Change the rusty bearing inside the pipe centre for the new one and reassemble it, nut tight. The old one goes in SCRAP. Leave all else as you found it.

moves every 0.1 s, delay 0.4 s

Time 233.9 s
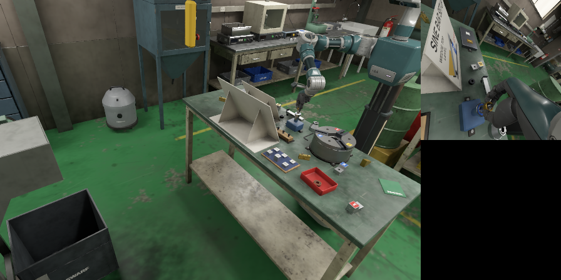C535 R641664577500600500503500600014t515530624i524558626m506560625r490542556l478542551e646584624

R501506499500477501500e500482494
R501504499500476501500
R502504500499476500500
R502505500500478500500
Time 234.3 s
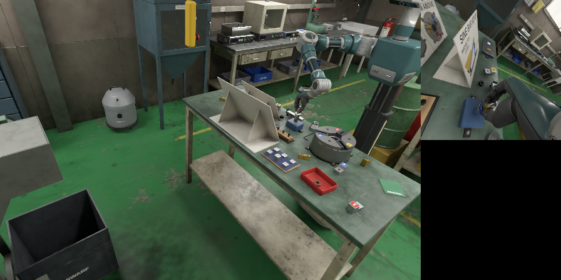C535 R641667577500600500469500595014t515530624i524558626m506560625r490542556l478542551e647581623

R501501499500487500500
hold
hold
R502500500500500500500t502512497i499494498m500495498
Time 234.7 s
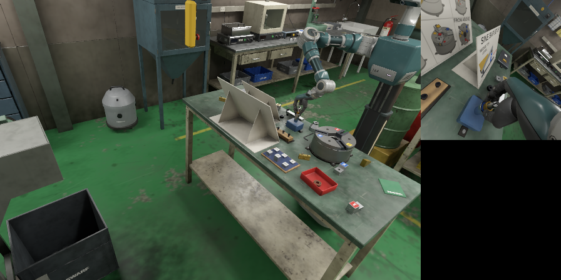C535 R641669577500600500438500579014t515530624i524558626m506560625r490542556l478542551e647578624

Rt501504499i500498499m500498499
Rt500499500i500501500m500501500
R501498499t500499500m500501500
R501489499t500498500i499502500m500502500
R501477499t500498500i500502500m500502500
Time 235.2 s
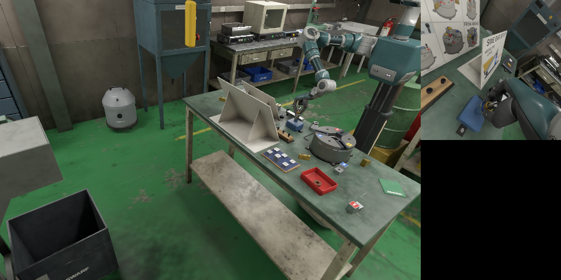C535 R641669577500600500435500576014t515530624i524558626m506560625r490542556l478542551e647578625

R502465500t500495500i500507500m500506500r500499501l500499501
R506460499500498500500t500490500i500513500m500511500r500497503l500498504
R524472495500491500500t500490500i500514500m500512500r500499506l500499503
R542490492500484500500t500495500r500499504l501499506
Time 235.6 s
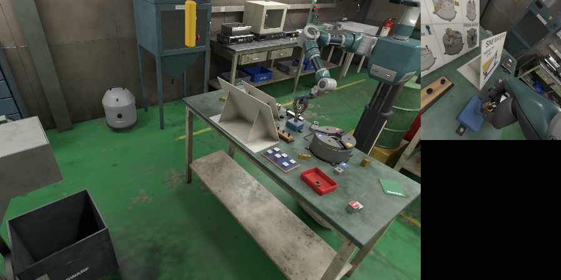C535 R641665576500600500435500576020t515527624i524561626m506563625r490542556l478542551e647575626

R550511491501481500500r500500503
R547527491500482500500r500500502e499515472
R540535493500485500500r500500502l500500502
R532534495500488499500r500500502
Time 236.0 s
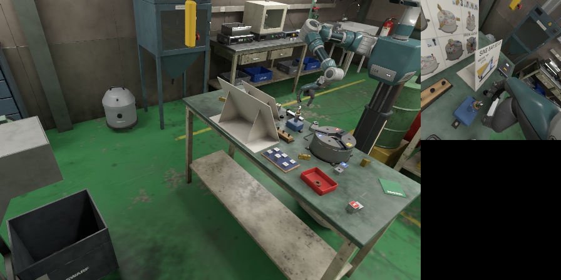C535 R650654575500600500426500568043t515517624i524576626m506575625r490540561l478540556e648568627

R523526497500492499500r500500502
R515519498500495500500r500500502
R508509499
R503503500
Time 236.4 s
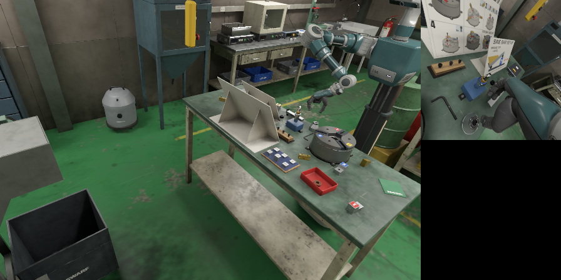C535 R668668573500600500412500548044t515517624i524577626m506576625r490540564l479539560e648577615

hold
R501500499
hold
hold
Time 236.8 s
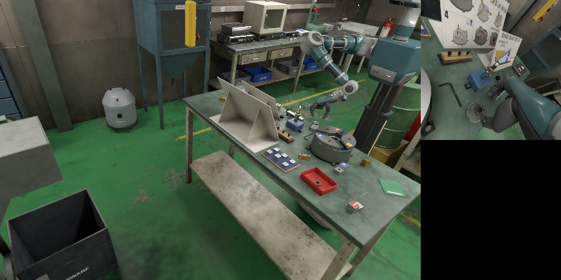C535 R671672573500600500411500545044t515517624i524577626m506576625r490540566l479539560e648581611

hold
R502509500
R502518500
R502522499
R502520499
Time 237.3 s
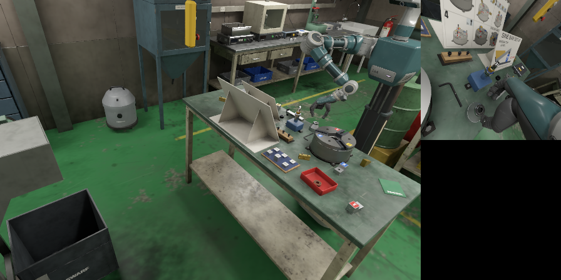C535 R671672572500600500411500545044t515517624i524577626m506576625r490540566l479539560e648581611

R502518500
R501515500
R501508500
hold
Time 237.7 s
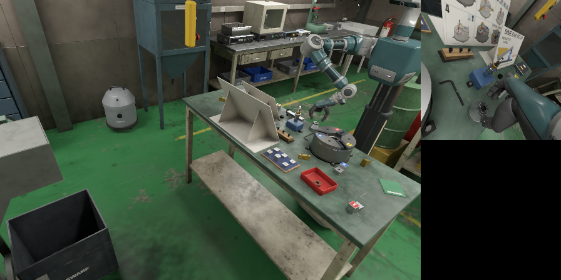C535 R671679572500600500411500545044t515517624i524577626m506576625r490540566l479539560e648587609

R502500499
hold
hold
hold
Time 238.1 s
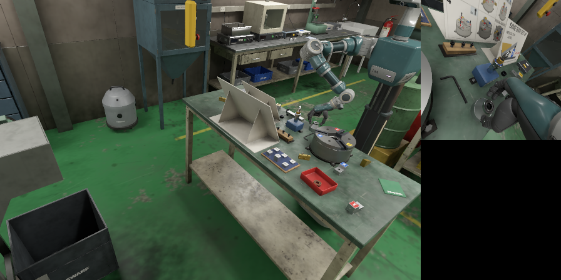C535 R671684572500600500411500545044t515517624i524577626m506576625r490540566l479539560e649590608

Rt500505500i500493500m500495500
R501500501
Rt500505500i500493500m500495500
Rt500504500i500493500m500495500
Rt500504500i500493500m500495500
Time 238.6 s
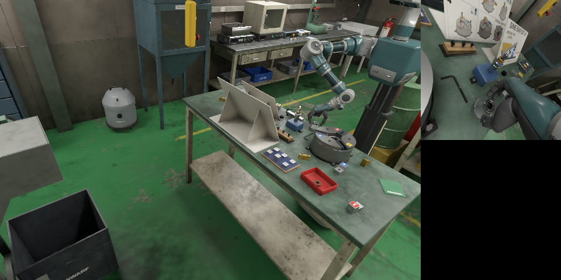C535 R671684572500600500411500545041t515519624i524575626m506575626r490540566l479539560e649590608

Rt500504500i500492499m500495500
Rt499500500i499497499m500494500
Rt500501499i499497499m500499499
Rt501510497i499494498m500497498r500500499l500500499
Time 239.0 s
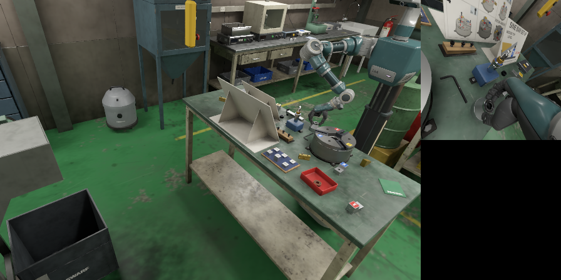C535 R671684573500600500411500545028t515524625i524566626m506568626r490540566l479539560e649590608

R502500499t502519495i499490497m500493497r500500497l500500497
Rt502524493i498487496m500490496l501500497
Rr500500497
R501498500t503521494r500500497l501501498
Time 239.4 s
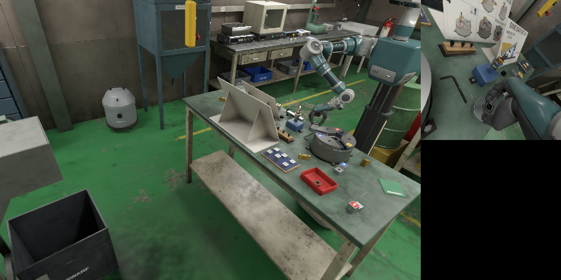C535 R671684573500600500411500545026t515524624i524564626m506566625r490540566l479539559e649590608

R501496500t503518496i498489497m499491497l501500498
R501490499t503515497i498491498m499493498r500500497l500500498
R501482499l500500498
R499472500t502516496r500501497l500500498
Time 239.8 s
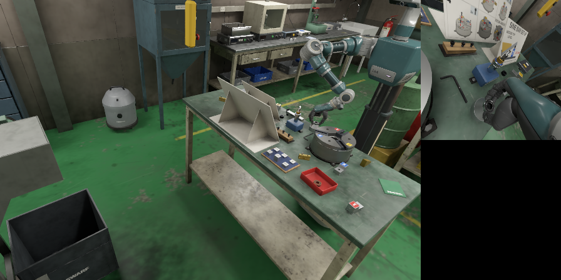C535 R671684572500600500411500545024t514526624i524563626m507565625r490540562l479540556e649590608

R494462501i498490497l500501498
R489455502500501500500
R484451502500503500500r499501499l500501499
R475457503500504500500
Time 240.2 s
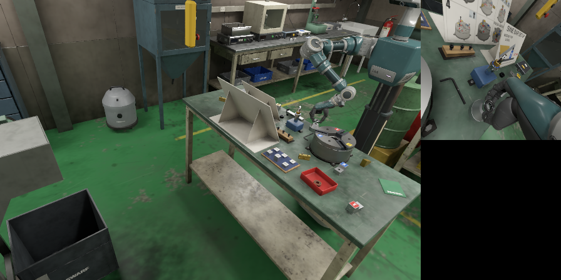C535 R670675573500600500411500545024t515525624i524563626m506565625r490540558l479540553e648585610

R463469505500505500500t502518495i498489496m500493497r500501499l500501499e503473533
R456484507500506500500t502520494i498488496m500492497r500501499e503484530
R457496508500506500500t502522493i498487495m500491496
R465503506500505501500t501516496i499491497m500494498r500501499
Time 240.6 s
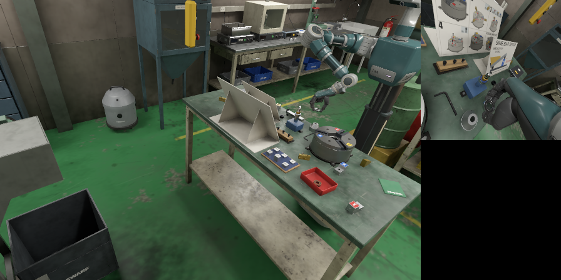C535 R661656574500600500413500549024t515525624i524563626m506565625r490541557l478541552e648570621

R476504504500504501500t501516496i498490497
R487503502
R495501501
R500500500
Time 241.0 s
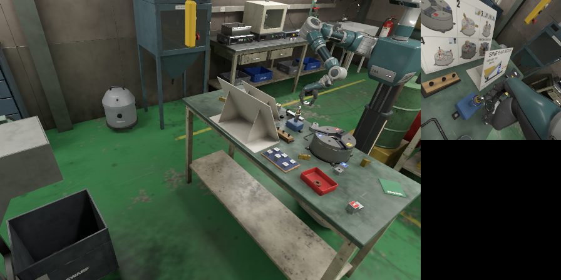C535 R645655576500600500417500555024t515526624i524563626m506565625r490542556l478542551e648567631

hold
hold
R502502499t502519495i498488497m500492497
R501504499500501500500t502520494i498488496
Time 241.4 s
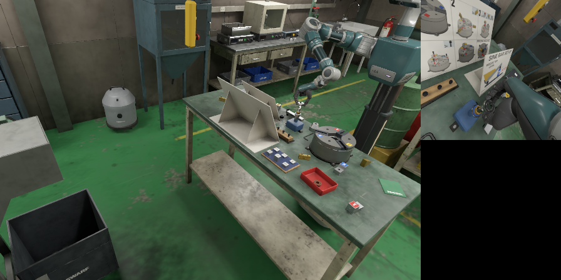C535 R641655577500600500418500557024t515526624i524563626m506565625r490543556l478542551e648567632

R501506499501506500500m500491497
R501508499501511500500
R502510499500513500500
R502509500500513501500
R502507500500513501500
